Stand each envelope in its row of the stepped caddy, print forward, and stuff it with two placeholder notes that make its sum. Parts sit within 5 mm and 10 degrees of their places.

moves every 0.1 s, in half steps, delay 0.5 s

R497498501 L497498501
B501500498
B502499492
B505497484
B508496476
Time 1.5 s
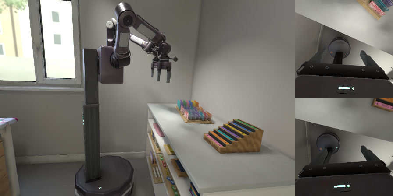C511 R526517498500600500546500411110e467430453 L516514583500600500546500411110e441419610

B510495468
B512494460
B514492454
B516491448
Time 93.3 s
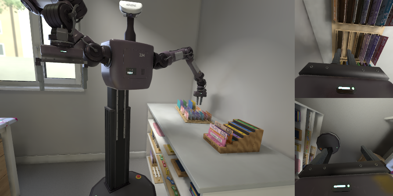C511 R434517368500600500420500440110e379430418 L627577598500600500400500501020e574463555

hold
hold
L496498498
hold
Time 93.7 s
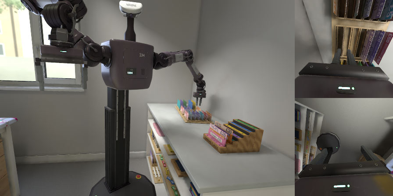C511 R434517368500600500420500440110e379430418 L627579601500600500400500501020e574466556

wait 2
L497502501
L499510502
L502520501
L502524501
L500518500
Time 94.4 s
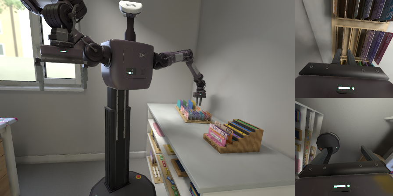C511 R434517368500600500420500440110e379430418 L627579601500600500400500501020e574466556

L498510499
hold
L497500501
L497498501498500499480
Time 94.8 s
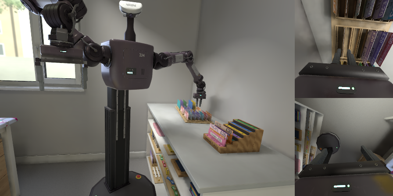C511 R434517368500600500420500440110e379430418 L628583601500600500400500501020e575470556

hold
L497498501500500500500
hold
hold
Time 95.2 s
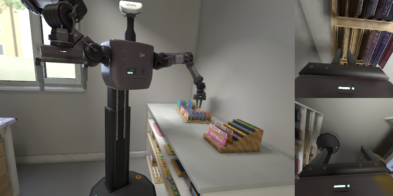C511 R434517368500600500420500440110e379430418 L628585601500600500400500501020e575471556

hold
hold
hold
L498486499
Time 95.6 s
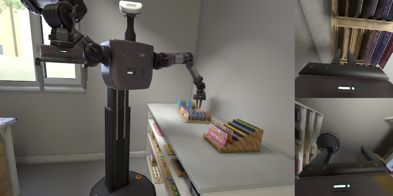C511 R434517368500600500420500440110e379430418 L628585601500600500400500501010e575471556

L496468498
L495440496
L495418487
L492414461
L488424432
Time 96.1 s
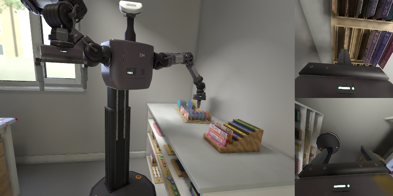C511 R434517368500600500420500440110e379430418 L628585601500600500400500501000e575471556

L485446411500498500500e485422462
L484468399500494500500
L482482394
L482488394499496502500
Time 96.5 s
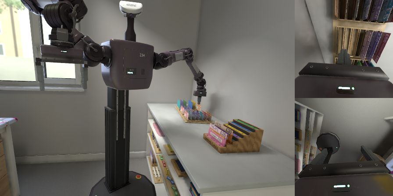C511 R434517368500600500420500440110e379430418 L628573600500600500400500501000e573461555

L482490394499496502500
L483488392498496499500
L483488392
L482490394500496500500e494478475
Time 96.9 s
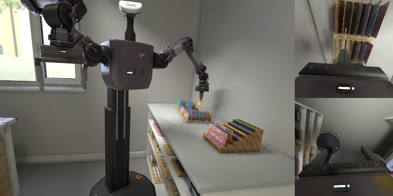C511 R434517368500600500420500440110e379430418 L625561581501600500400501499000e569443548

L482490394e497482474
L483490392499496502500e499488479
L483490392e500498496
L482490394498496499500e504506506
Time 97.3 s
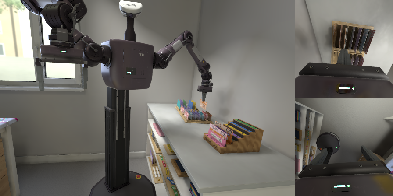C511 R434517368500600500420500440110e379430418 L622559554500600500400500496000e565434542

L484488395e510508498
L484488395500498500500
L481490391499496502500
L483490392
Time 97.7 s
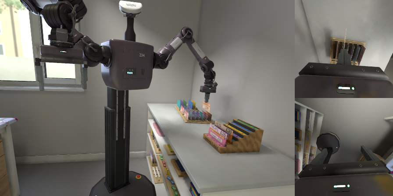C511 R434517368500600500420500440110e379431418 L619557530500600500400500493000e565431538

L483490392500496500500e528508460
L483490392e533516460
L482490394498496499500e535526464
L484490395498496499500
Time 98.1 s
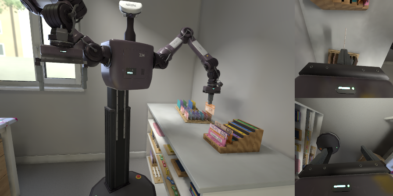C511 R434517368500600500420500440110e379430418 L616555509500600500400500491000e567432537

L486492396500496500500e530518439
L485494397500496500500e529522436
L485498411e523520442
L486504431497500501500e520522454
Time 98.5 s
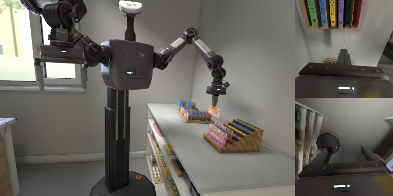C511 R434517368500600500420500440110e379430418 L613553485500600501401500488000e573435529

L491508458e513520469
L495508478e506512478
L497504492e504506487
hold
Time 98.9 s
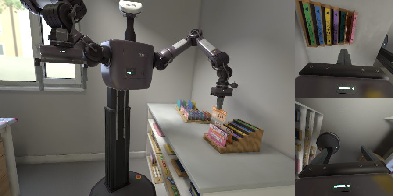C511 R434517368500600500420500440110e379431418 L610551462500600501401500485000e579439517

hold
hold
hold
hold
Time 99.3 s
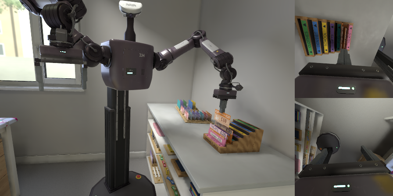C511 R434517368500600500420500440110e379431419 L608553450500600500401500485000e582443510

L501498503
L500498504
hold
hold
hold
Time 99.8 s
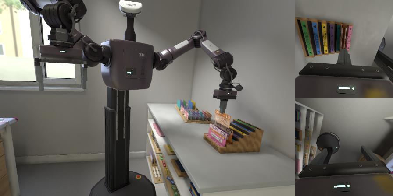C511 R434517368500600500420500440110e379430419 L608553450500600500401500485000e583443510

L502512501
L504528502
L506538501501500498500
L506540501
L508532502
